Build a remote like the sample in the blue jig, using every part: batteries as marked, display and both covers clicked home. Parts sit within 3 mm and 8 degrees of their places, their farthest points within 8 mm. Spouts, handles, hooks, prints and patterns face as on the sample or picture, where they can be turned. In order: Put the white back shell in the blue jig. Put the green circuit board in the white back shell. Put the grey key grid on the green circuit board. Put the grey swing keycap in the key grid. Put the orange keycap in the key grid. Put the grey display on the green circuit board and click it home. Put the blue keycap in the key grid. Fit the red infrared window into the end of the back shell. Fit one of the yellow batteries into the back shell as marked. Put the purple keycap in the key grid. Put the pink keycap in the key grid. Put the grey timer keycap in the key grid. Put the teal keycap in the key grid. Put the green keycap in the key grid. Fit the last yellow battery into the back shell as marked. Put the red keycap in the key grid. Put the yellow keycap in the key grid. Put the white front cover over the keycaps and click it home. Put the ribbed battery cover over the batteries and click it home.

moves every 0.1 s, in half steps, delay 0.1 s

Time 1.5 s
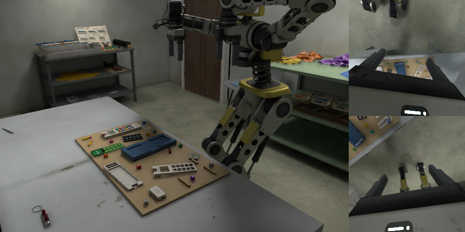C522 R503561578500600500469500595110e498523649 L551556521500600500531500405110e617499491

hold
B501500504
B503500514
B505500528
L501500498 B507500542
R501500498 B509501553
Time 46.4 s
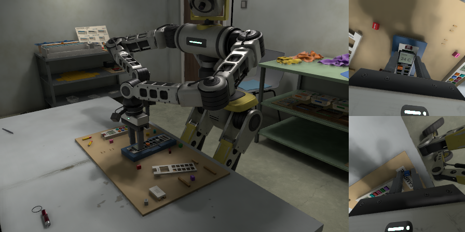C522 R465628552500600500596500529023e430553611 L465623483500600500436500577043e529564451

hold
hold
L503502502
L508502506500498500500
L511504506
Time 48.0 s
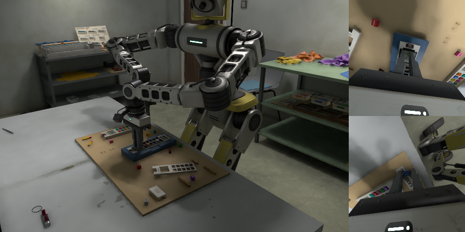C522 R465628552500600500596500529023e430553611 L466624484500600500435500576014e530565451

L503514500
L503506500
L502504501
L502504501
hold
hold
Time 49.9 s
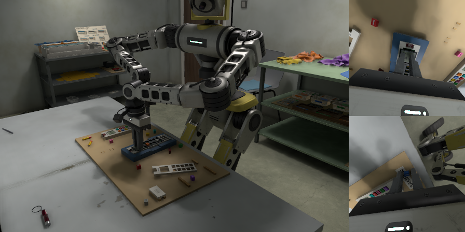C522 R465629552500600500596500529023e430553611 L466624484500600500435500576014e530565451

L503502500
L501500498
hold
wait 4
L499502502
hold
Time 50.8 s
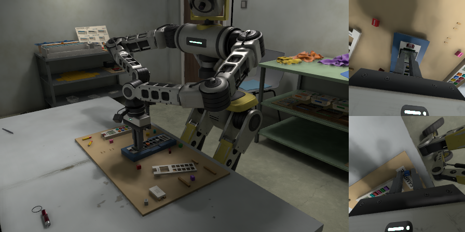C522 R465628552500600500596500529023e430552611 L467624483500600500435500576014e530564451

hold
L500502500
hold
R500500500500500500486 L500502500500500500515
hold
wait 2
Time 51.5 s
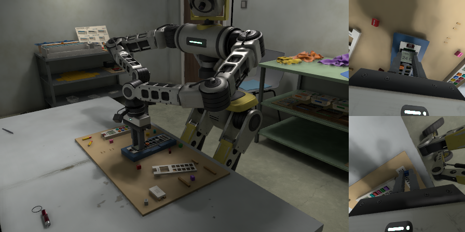C522 R465628552500600500596500529013e430552611 L466624484500600500435500576029e530565451

R500494500 L500500500
R500462500 L500484500
R501434496500502500500 L504466498500502500500
R506442475500514500500 L524468488500510500500
R512470447500528500500 L549484474500518500500
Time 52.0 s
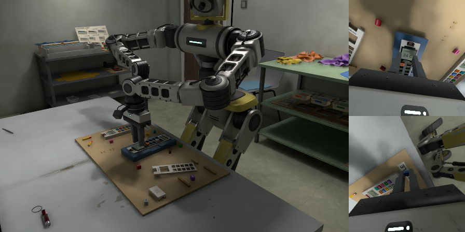C522 R465619551500600500596500528013e430549612 L467620483500600500436500577029e530563450

R517490416500544500500e492506402 L578496458500526500500
R523498395500556500500e498512384 L598500451500532500500
R524500386500562500500e509514380 L606500447501536498500
R526502387498562499500e520520388 L606500447501538498500
R524500386497562500500 L608500448500538500500
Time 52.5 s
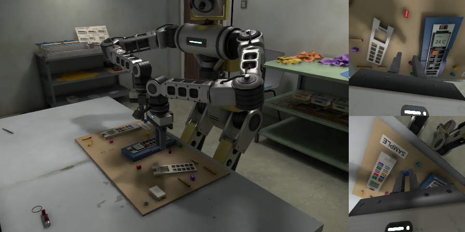C522 R470617526500600501598500482013e429551588 L490618471500600500460500592029e551560439

R526500387499562502500 L604502450500536500500
R526500387499562502500 L586502457500530497500
R523502391497560500500 L565500469500522497500
R519504407498550499500 L535500483500512500500
R514508431500538500500 L512500494500504500500
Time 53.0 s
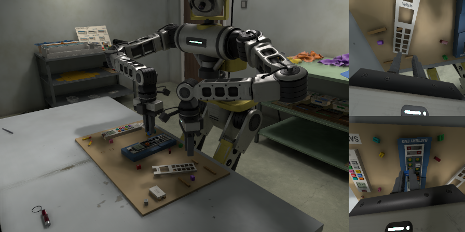C522 R477617497500600500574500432013e439555561 L513618460500600499486501599029e579554436

R506516462499520502500
R499520487
R497514500
hold
R499502502500500500500
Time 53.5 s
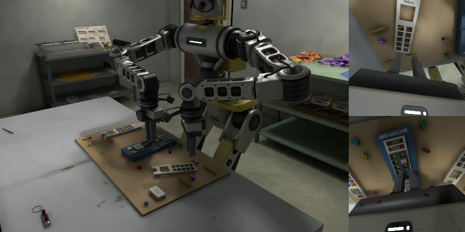C522 R478620490500600500565500424013e444557553 L513618460500600500486501599029e580553436

hold
R500500500
hold
R500502500
R499504502
R499510502
R500516500
R500516500500502500500
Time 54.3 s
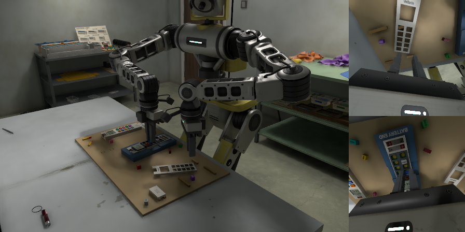C522 R478622490500600500564500424013e444558553 L513618460500600499486501599029e580553436

hold
R500502500
hold
hold
R500500500500500500534
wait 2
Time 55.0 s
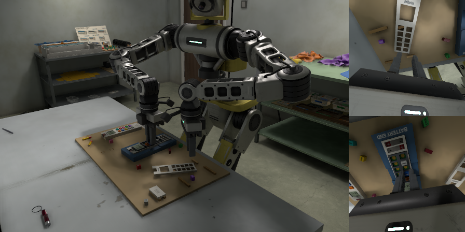C522 R478623490500600500564500423019e445559553 L513618460500600499486501599029e580553436

hold
R500490500
R500476500
R484470505500490500500 L491500513
R455480517500472500500 L471500536
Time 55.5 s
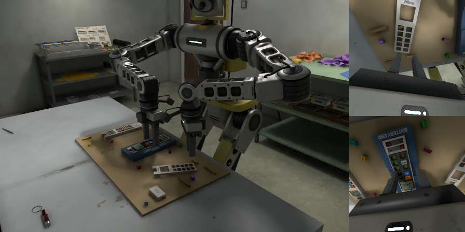C522 R478621490500600500564500423047e444558553 L513618460500600499486501599029e580553436

R423492527500452500500 L449500562
R394498539501434498500 L432500586e396524503
R378500544501424498500 L429504589
R371500547500420500500 L440510575
R374500546500418500500 L462520552
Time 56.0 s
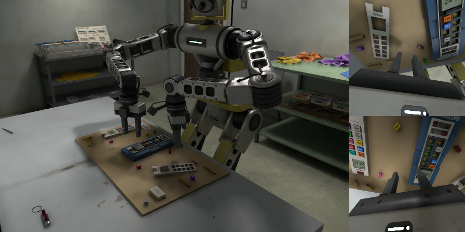C522 R456618498500600500592500460047e435553567 L500619477500600499487501599029e560559437

R374502546500418500500 L483530523
R372500545500420500500 L496528505
R372500545502420501500
R388502541500426500500
R409510532500440500500
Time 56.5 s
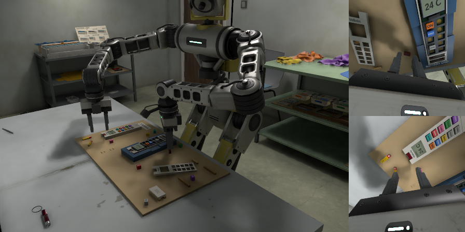C522 R422618511500600500595499532047e430550581 L495624484501600499486501599029e552563440

R440520521499460502500
R474530508499480502500
R495528504
R503516500
hold
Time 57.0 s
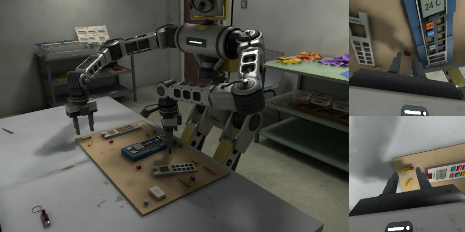C522 R409624516500600499580500560047e430552583 L495624484500600500486501599029e552563440

hold
hold
R498514499 L500514500
R498528499 L500524500
R500528500 L500524500
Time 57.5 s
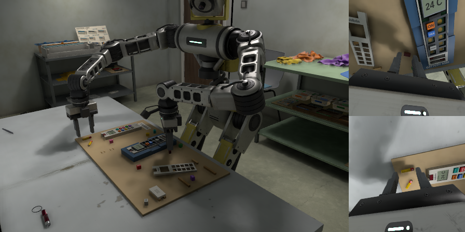C522 R409626516500600500580500560047e430553583 L495626484500600499486501599029e552563441

R500516500 L500518500
R500506500
hold
hold
L500500500
L500500500500500500485
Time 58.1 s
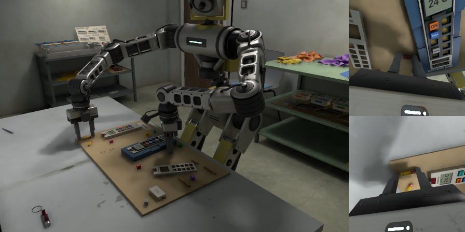C522 R409629516500600500580500560047e431555582 L495629484500600500486501599029e552565441

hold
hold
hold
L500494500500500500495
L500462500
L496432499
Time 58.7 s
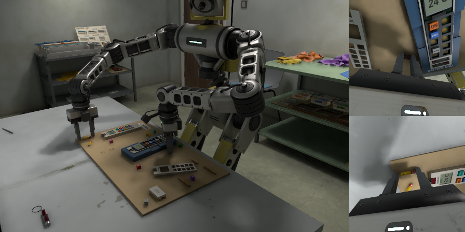C522 R409629516500600500580500560047e431555582 L495629484500600500486500599018e552565441

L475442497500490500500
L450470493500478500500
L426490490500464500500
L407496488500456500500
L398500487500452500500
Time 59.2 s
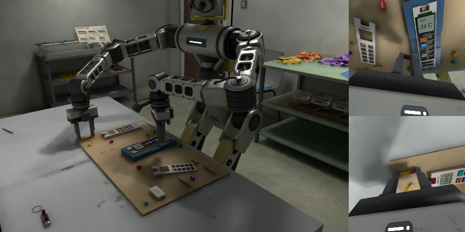C522 R409629516500600500580500559047e431555582 L485618482500600500472500596019e545561442

L399500485500452500500
L415506487499460502500
L437512491499470502500
L465520494499482502500
L488524499
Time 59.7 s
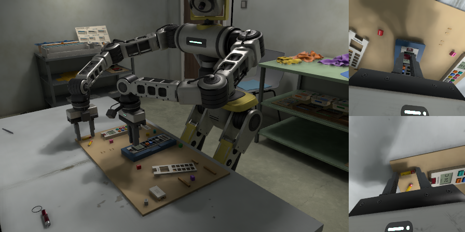C522 R409629516500600500580500560047e431555582 L462619479501600500438501578018e528562451

L500516500
L500506500
hold
hold
L500502500
L500504500
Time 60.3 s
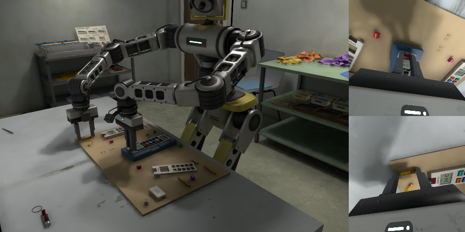C522 R409629516500600500580500560047e431555582 L461622479501600500436501576018e527564453

L500508500
L500510500
L500510500
L500508500
hold
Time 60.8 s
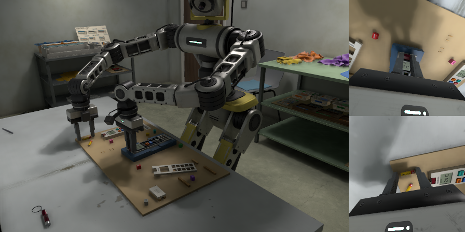C522 R409629516500600500580500560047e431555582 L461624479501600500436501576018e527564453

hold
hold
R500500500500500500478 L502500501500500500510
L500500500500500500506
hold
L500500500
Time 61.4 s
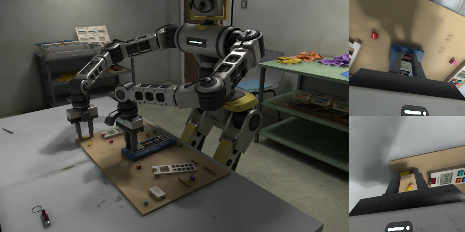C522 R409629516500600500580500560036e431555582 L461625479501600500436501576024e527565453

R500480500 L500490500
R500444500 L500470500
R515432496500508500500 L514464495500498500500
R544454495501522498500 L538474486500496500500
R576482489503540500500 L565490473500490500500
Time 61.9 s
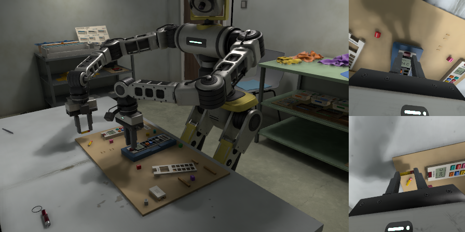C522 R410620515500600499582501558036e429551584 L462620479501600500435501576024e528563452

R602494483502556501500 L589498464500486500500
R619500481500564500500e502498487 L602500459500486500500
R623502481498566499500 L606500457500486500500
R623500481498568499500 L605500458501484498500e609484466
R622500483500568500500 L607500459501484498500e611478475
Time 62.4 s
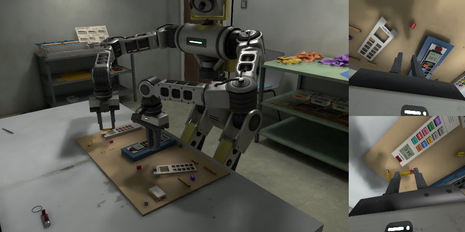C522 R436618511500600500599500513036e430550582 L485618469500600500427500569024e550562440

R621500480501568498500 L607500459501484498500
R621500480500568500500 L608502458500484500500
R621500480500568500500 L596504461500486500500
R623500481498568499500 L577510470501490498500
R609504483498562499500 L550520480501494498500
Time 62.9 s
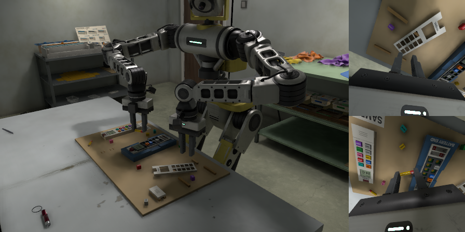C522 R469618506499600500588501453036e434554569 L512619458500600500418500557024e581556437

R588508485500550500500 L522530491
R557514490501534498500 L504528498
R525522496 L498516499
R504520501 L500504500
hold
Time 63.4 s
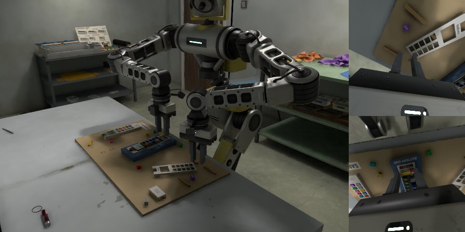C522 R489621503500600500565500424036e442560557 L519624456500600500416500555024e587555438

hold
hold
R498504499499502502500 L495500484500514500500
R498508499 L489500464500532500500
R501508498 L484500448500550500500
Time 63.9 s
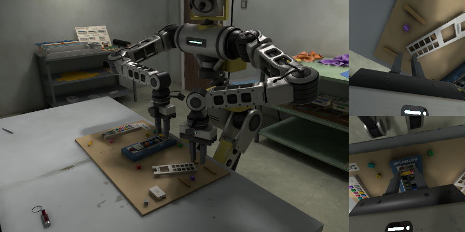C522 R488622503500600500564500423036e442561558 L518624454501600500419500558024e587555438

R500506500 L482500440500558500500
R499504502 L483500445499554502500
L486502458499542502500
R499502502 L492514477500524500500
L499526492
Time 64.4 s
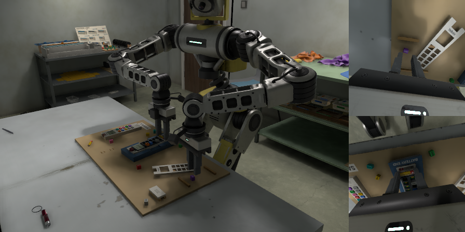C522 R488624503500600500564500423036e442561558 L514625441500600500452500588024e585555437

L501522498
L500508500
hold
hold
hold
R499502502501500498510
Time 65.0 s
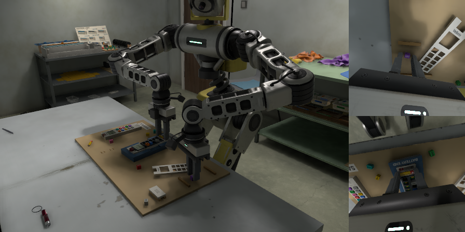C522 R488624503500600499564500423036e442561558 L514628440500600500455500589024e584556438

R499502502501500498505
R500502500500500500500
R501500498
hold
R500492500
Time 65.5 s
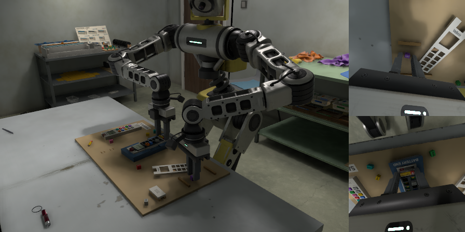C522 R488624503500600500564500423041e442562558 L514628440501600500455500589024e584556438

R500486500
R500488500
R500496500
hold
hold
R500500500500500500473
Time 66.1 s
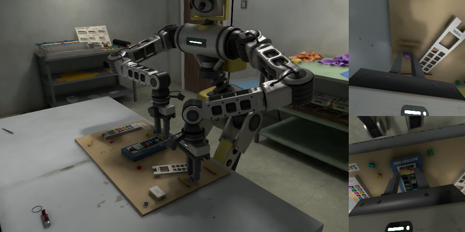C522 R488622503500600500564500423041e442561558 L514628440501600500455500589024e584556438

hold
hold
hold
R501502498
R501502496
R499504494
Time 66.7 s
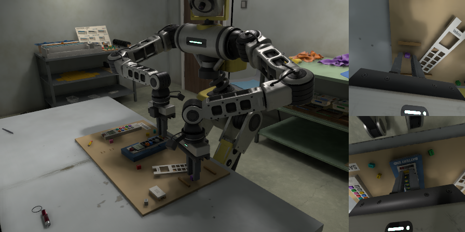C522 R488622503500600500564500423014e442561558 L514628440501600500455500589024e584556438

R500506497
R500510500
R500514500
R500520500
R499526502
